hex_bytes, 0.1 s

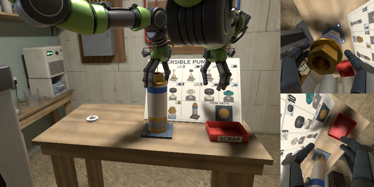R 278 189 718, 0 100 0, 38 0 -93, 67, tips 0 -43 145, 12 41 147, -12 41 147. L 59 177 705, -14 98 -16, 64 21 74, 91, tips 0 55 145, 12 -53 146, -12 -53 146. Base. Camera 1177, -1 29 96, 100 4 0

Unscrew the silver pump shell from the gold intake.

80080080080080080076F800800800800800800800800800800800800800800800466800800800800800800800800800800800800
